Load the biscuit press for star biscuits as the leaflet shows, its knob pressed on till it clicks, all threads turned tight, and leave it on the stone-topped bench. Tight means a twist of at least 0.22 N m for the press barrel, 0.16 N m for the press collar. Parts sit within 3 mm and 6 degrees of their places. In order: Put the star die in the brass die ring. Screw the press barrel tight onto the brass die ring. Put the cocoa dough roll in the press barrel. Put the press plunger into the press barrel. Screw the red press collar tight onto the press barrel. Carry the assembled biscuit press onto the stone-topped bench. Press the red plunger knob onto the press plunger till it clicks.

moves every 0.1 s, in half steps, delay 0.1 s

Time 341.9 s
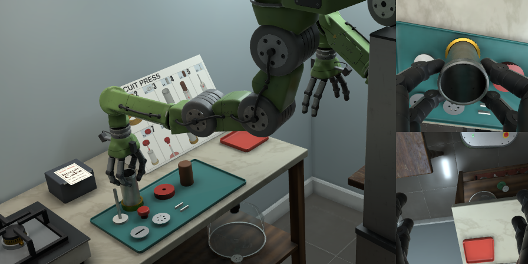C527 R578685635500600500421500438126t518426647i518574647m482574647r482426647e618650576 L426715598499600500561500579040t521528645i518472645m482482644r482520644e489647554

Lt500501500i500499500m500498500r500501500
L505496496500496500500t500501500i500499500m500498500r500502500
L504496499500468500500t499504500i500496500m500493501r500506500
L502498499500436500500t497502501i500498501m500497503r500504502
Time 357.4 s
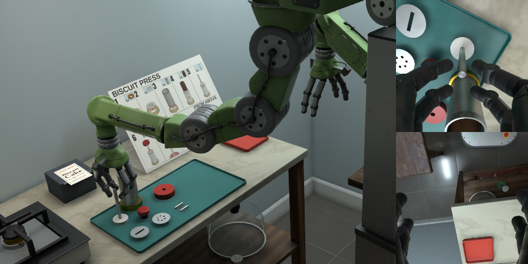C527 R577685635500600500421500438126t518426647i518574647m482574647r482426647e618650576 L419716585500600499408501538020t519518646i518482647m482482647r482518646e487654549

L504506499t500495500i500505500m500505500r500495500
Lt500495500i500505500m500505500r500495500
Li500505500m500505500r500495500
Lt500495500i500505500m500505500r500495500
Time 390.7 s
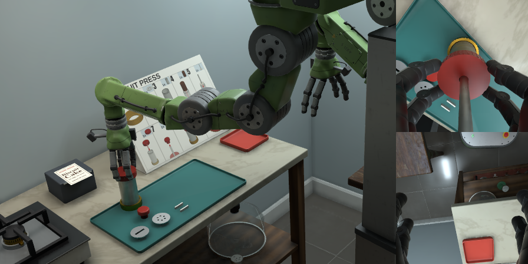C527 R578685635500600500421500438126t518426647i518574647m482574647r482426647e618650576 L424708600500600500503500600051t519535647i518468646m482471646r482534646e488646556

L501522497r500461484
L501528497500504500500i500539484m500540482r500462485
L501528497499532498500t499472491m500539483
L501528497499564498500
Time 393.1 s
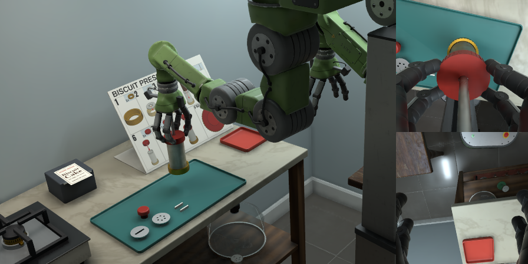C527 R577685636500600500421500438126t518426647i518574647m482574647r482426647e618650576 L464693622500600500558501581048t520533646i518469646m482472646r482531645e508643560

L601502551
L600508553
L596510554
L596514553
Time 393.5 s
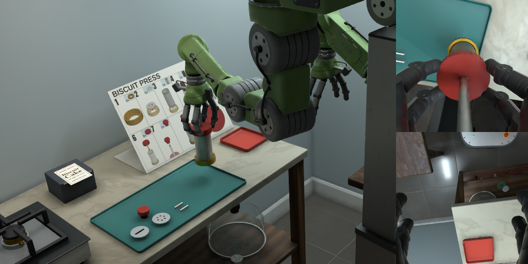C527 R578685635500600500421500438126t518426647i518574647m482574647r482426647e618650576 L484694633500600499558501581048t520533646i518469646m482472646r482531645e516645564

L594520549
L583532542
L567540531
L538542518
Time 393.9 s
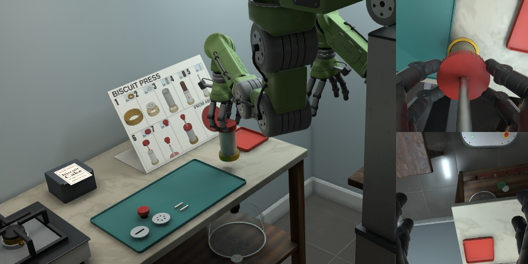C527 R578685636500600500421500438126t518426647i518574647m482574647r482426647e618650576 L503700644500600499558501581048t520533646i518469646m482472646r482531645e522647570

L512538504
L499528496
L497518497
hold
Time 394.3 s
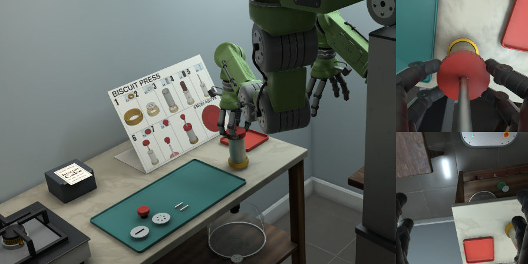C527 R578685636500600500421500438126t518426647i518574647m482574647r482426647e618650576 L508708646500600499559501581048t520533646i518469646m482472646r482531645e524650571

hold
L501498496
hold
L501500497t499478494i500530490m500531489r500470490
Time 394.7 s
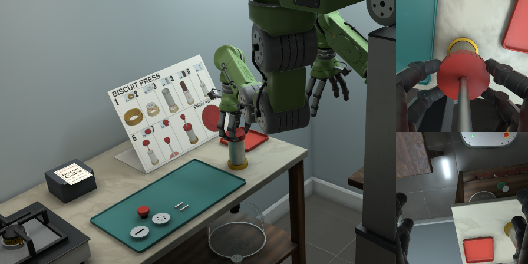C527 R578685635500600500421500438126t518426647i518574647m482574647r482426647e618650576 L508710646500600500559500581048t520533646i518469646m482472646r482531645e524651571

Lt500492499i500511498m500511498r500489498
Lt500501500i500500501m500500501r500501500
Lt500501500i500499500m500499500r500501500
Lt500502500i500499500m500499500r500501500
Lt500502500i500498500m500499500r500501500
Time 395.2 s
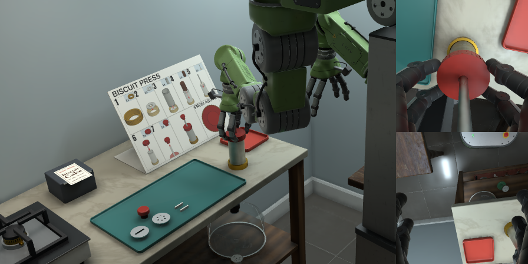C527 R578685635500600500421500438126t518426647i518574647m482574647r482426647e618650576 L508710646500600500559500581053t520536646i518466646m482469646r482534646e524651571

Lt500505500i500494500m500493500r500505500
Lt499507500i500492500m500489500r500508500
Lt499504500i500494500m500489499
Lm500494500r500504500
Lt499499500m500498500
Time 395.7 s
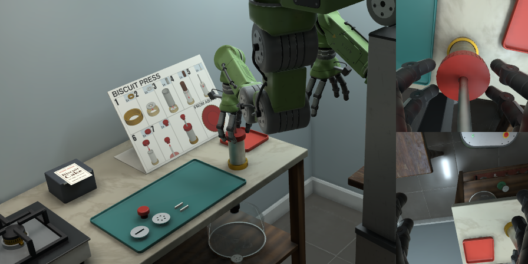C527 R578685635500600500421500438126t518426647i518574647m482574647r482426647e618650576 L508710646500600500559500581066t519542646i518460646m482460646r482540646e524651571

hold
Lm500501500
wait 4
L499498496
hold
hold
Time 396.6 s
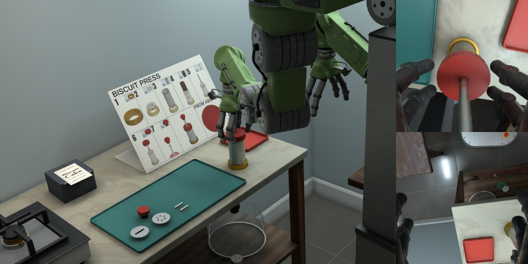C527 R578685635500600500421500438126t518426647i518574647m482574647r482426647e618650576 L508710646500600500559500581066t518541646i518459646m482459646r482541646e524651571

hold
Rt500505500i500495500m500495500r500505500 L499474498
Rt500511500i500489500m500489500r500511500 L499444496
Rt500512500i500489500m500489500r500511500 L497416497
Rt500510499i500489499m500489499r500511499 L494404489t500497500i500503500m500503500r500497500
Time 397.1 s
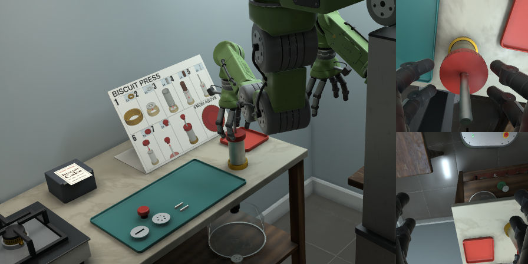C527 R578685636500600500421500438121t518431647i518568647m482568647r482432647e618650576 L508704646500600500559500581066t518541646i518459646m482459646r482541646e524649571

Rt500507500i500489500m500489500r500511500 L478398476t500495500i500505500m500505500r500495500
Rt500505500i500489500m500489500r500511500 L460408459m500505500
Rt500505500i500488500m500488500r500512500 L440438441t500495500i500505500m500505500r500495500
Rt500506500i500489500m500489500r500511500 L425466427t500495500i500505500m500505500r500495500
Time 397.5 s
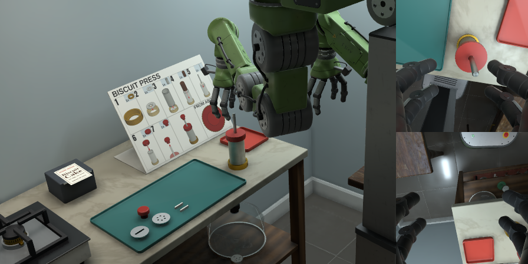C527 R578685636500600500421500438096t518443647i518555647m482555647r482445647e618650576 L504685642500600501559499581058t518537646i518463646m482463646r482538646e522641569

Rt500507500i500489500m500489500r500511500 L420492420497498499500
Rt500508500i500488500m500488500r500512500 L418508419t500495499i500508499m500508499r500492499
Rt500509500i500488500m500488500r500512500 L418524419498498501500t500499500i500502500m500502500r500499500
Rt500509500i500488500m500488500r500512500 L421534422t500495499i500507499m500507499r500493499
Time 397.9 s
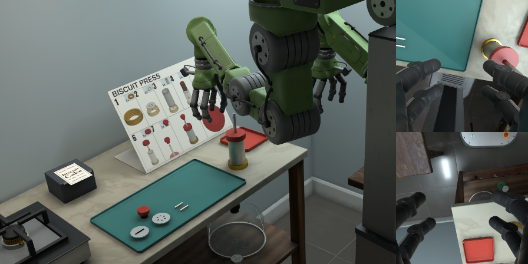C527 R578685635500600500421500438075t518451647i518541647m482541647r482459647e618650576 L488682627501600501558499582048t518532646i518468646m482468646r482532646e518639559

Rt500509500i500488500m500488500r500512500 L423540424498498501500t500501501i500498501m500498501r500502501
Rt500510500i500488500m500488500r500512500 L424542425
Rt500512500i500494500m500494500r500506500 L427546427499498503500t500503501
Rt500512500i500495500m500495500r500505500 L429550428499498503500
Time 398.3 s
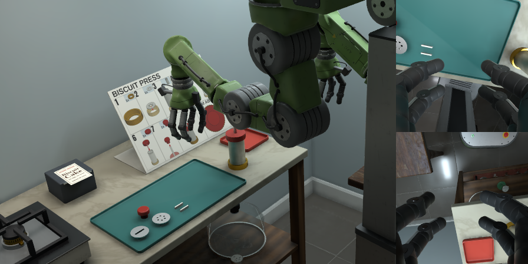C527 R578685635500600500421500438050t518462647i518527647m482527647r482473647e618650576 L471690612501600501557499582045t518530646i518470647m482470646r482530646e515644550

Rt500512500i500497500m500497500r500503500 L429552428
Rt500502499i500493498m500493498r500507498 L430554430498498501500
Rt500508497i500484495m500484495r500516495 L431556432
Rt500501500i500499500m500499500r500501500 L433558433
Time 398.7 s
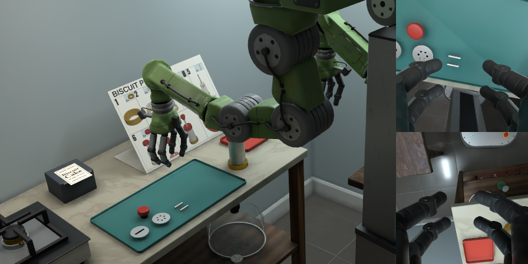C527 R578685635500600500421500438031t518475647i518522647m482522647r482478647e618650576 L456700597501600500556500583047t518532647i518468647m482468647r482532646e512648545

Rt500508498i500494498m500494498r500506498 L436558436501498502500
Rt500500502i500508503m500508503r500492503 L444554444
Rt500500501 L460546459
Ri500507502m500507502r500493502 L475534473
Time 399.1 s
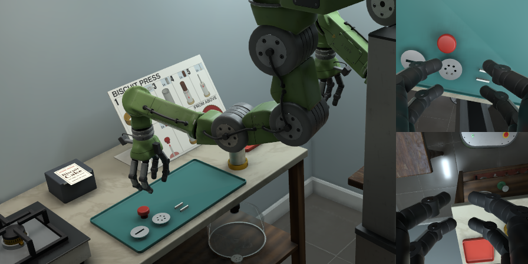C527 R578685635500600500421500438019t518480645i518515645m482515645r482485645e618650576 L443713585501600500555499584047t518532647i518468647m482468647r482532646e507653542

L488518485
hold
hold
hold
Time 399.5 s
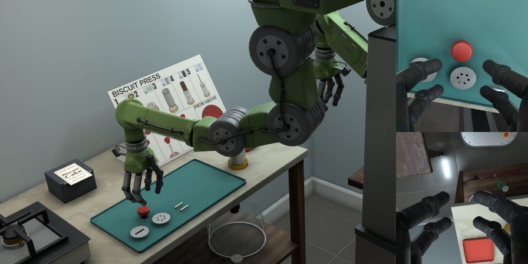C527 R578685635500600500421500438028t518478647i518522647m482522647r482478647e618650576 L439718581501600500555500584047t518532647i518468647m482468647r482532646e505654541

hold
L502500499500498500500
R503498497 L503500501
L503498501
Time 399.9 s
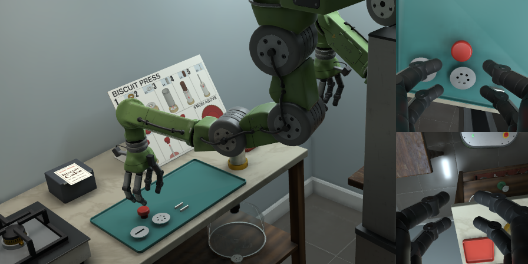C527 R578685635500600500421500438028t518478647i518522647m482522647r482478647e618650576 L439718581500600500554500584047t518532647i518468647m482468647r482532646e505654541

hold
hold
hold
L501514497500494500500
L499532498500490500500
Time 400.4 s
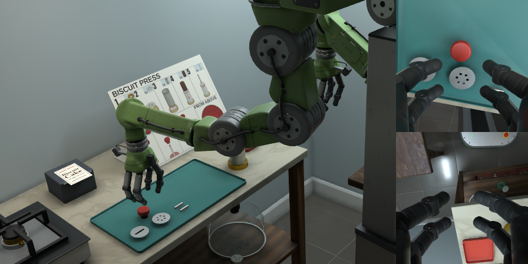C527 R578685635500600500421500438028t518478647i518522647m482522647r482478647e618650575 L439718581500600500554500584047t518532647i518468647m482468647r482532646e505654541

L499548498500492500500
L500552500
L501546497
L502534499t500497500i500503500m500503500r500497500
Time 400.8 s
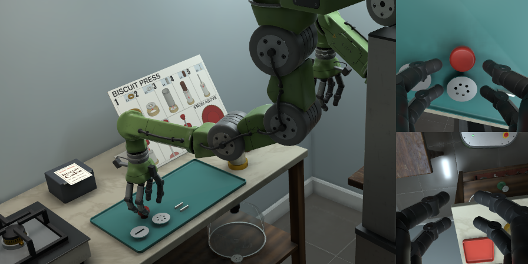C527 R578685635500600500421500438028t518478647i518522647m482522647r482478647e618650576 L439728581501600500550500587047t518532647i518468647m482468647r482532646e504657542

L504522499t500491500i500509500m500509500r500492500
L504514499501500502500t500488500i500512500m500512500r500488500
Lt500488500i500513500m500512500r500488500
L502502499t500488500i500513500m500513500r500488500
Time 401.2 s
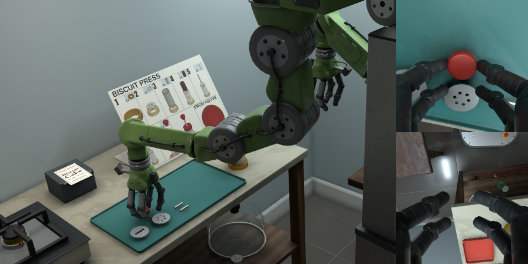C527 R578685635500600500421500438028t518478647i518522647m482522647r482478647e618650575 L439732581500600500550500587031t518523647i518476647m482477647r482524647e504659542

Lt500494498i500509497m500507498r500494498
Lt500483493i500525489m500519491r500481492
Lt500474486i500540478m500530481r500471482
Lt500470484i500543475m500530480r500470481
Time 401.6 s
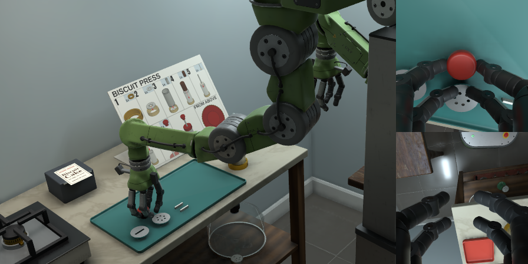C527 R578685635500600500421500438028t518478647i518522647m482522647r482478647e618650576 L439732581500600500550500587028t518521647i518477647m482493642r482509643e504659542

R499500498 L502496499t500468484i500545475m500524485r500476485
R489500498508502504500 L510478505m500523486
R477500496518502508500 L521456516t500469485r500477487
R463500492528504513500 L539438533i500544475
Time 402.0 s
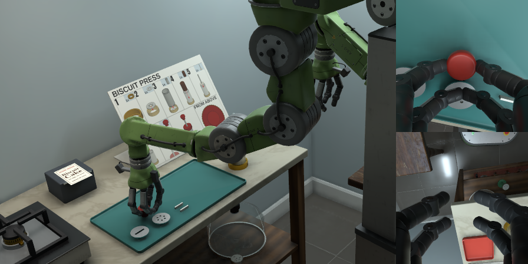C527 R576685635499600503421501439028t518478647i518522647m482522647r482478647e618651576 L440730582500600500550500587027t518520646i518477647m482496640r482506641e505659542

R454502491536506517500e512544498 L557430545e526476508
R446504492539506520500 L567430555
R439508490540506522500 L571434560
R435508492540506522500 L574438563
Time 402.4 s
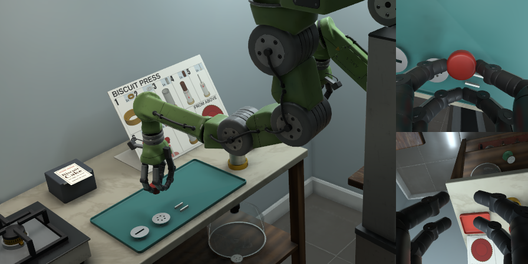C527 R565686634488595529418507443028t518478647i518522647m482522647r482478647e624662574 L451716591499600500550500587027t518520646i518477647m482496640r482506641e511655542

R433510492538506522500 L573440565
R433512490538506522500 L574442565
R433516490538506522500 L576442564
R433518490539504524500 L578444563
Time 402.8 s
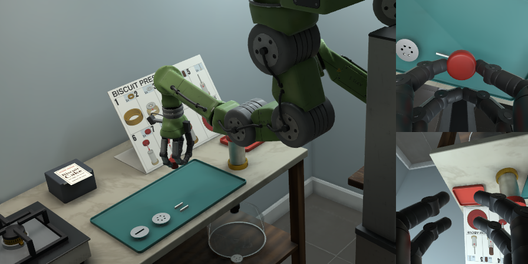C527 R551688634477581554414510449028t518478647i518522647m482522647r482478647e630671578 L466704605499600500550501587027t518520646i518477647m482496640r482506641e515651546

R435520492539504524500 L578446563
R435522492539504524500 L577446566
R435524492539504524500 L577446566
R437526491539502524500 L576448564
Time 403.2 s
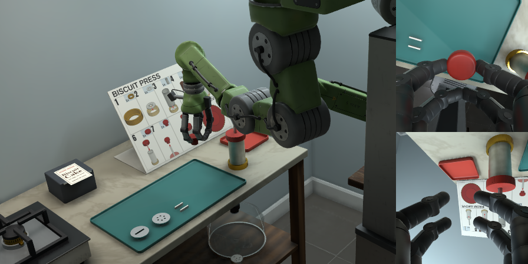C527 R537691633468559574411508455028t518478647i518522647m482522647r482478647e631675584 L482693618499600500550501587027t518520646i518477647m482496640r482506641e518647551

R438528493538502522500 L576448564
R440530492538502522500 L577448566
R444528493539500524500e458524500 L576450564
R453526494537500525500 L573452561
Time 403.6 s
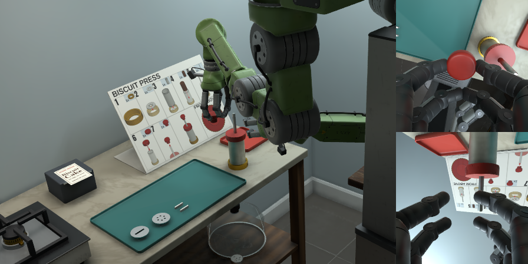C527 R523696632462531587409505459028t518478647i518522647m482522647r482478647e624678586 L498683632500600499550501587027t518520646i518477647m482496640r482506641e521640560

R461524497536500523500 L567456555
R469518496530500519500 L554464544
R477514496522498513500 L538476529
R488506496512498509500 L522486513
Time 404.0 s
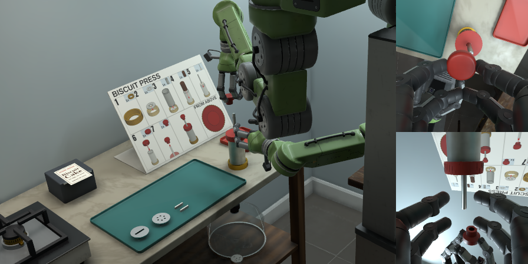C527 R515700631460504592408501460028t518478647i518522647m482522647r482478647e616682585 L510675643500600499550501587027t518520646i518477647m482496640r482506641e525634570

hold
L501498497
hold
hold
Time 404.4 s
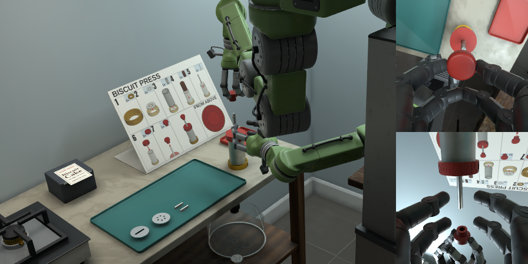C527 R514700631459500591409500459028t518478647i518522647m482522647r482478647e614682585 L512674644500600500550500587027t518520646i518477647m482496640r482506641e525633572

hold
L499500498
hold
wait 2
R493502517t500501500i500499500m500499500r500501500 L502516499
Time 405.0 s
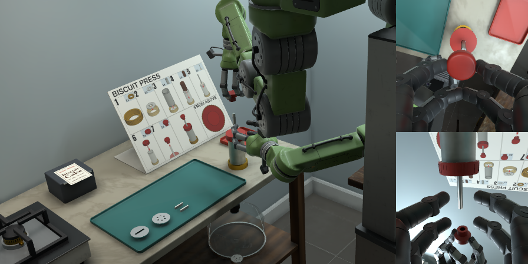C527 R514700631459500591409500459028t518478647i518522647m482522647r482478647e614682585 L511674644500600500550500587027t518520646i518477647m482496640r482506641e525633572

R486506537t500506498i500491497m500491497r500509497 L501532504
R480508550t500502500i500497500m500497500r500503500 L501542504
R480508550t500504499i500494498m500494498r500506498 L501540502
R480508545t500510497i500486495m500486495r500514495 L499536498
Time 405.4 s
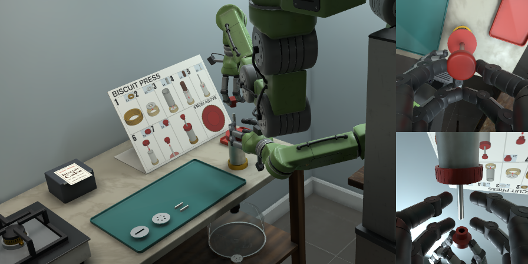C527 R511701639459500591409500459020t518482646i518517646m482517646r482483646e611682585 L512680645500600499550500587027t518520646i518477647m482496640r482506641e525637572

R484504538t500503501i500498501m500498501r500502501 L501528497
R493502522t500502501i500500502m500500502r500500502 L501520497e501506496
Rt500500502i500502503m500502503r500493503 L503516497
Rt500503500i500498501m500498501r500496501
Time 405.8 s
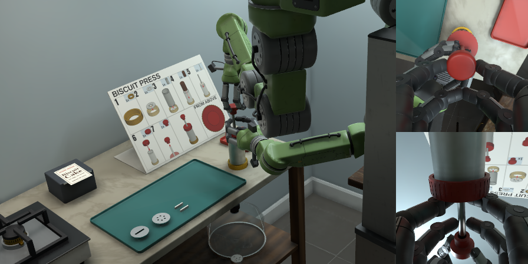C527 R508702646459500591409500459011t518486646i518513646m482513646r482487646e608682585 L511686645500600500550500587027t518520646i518477647m482496640r482506641e525641571

Rt500504500i500496500m500496500 L501504497
Rt500502500i500496500m500496500
Ri500497499m500497499r500503499
Rt500509496i500486494m500487494r500514495
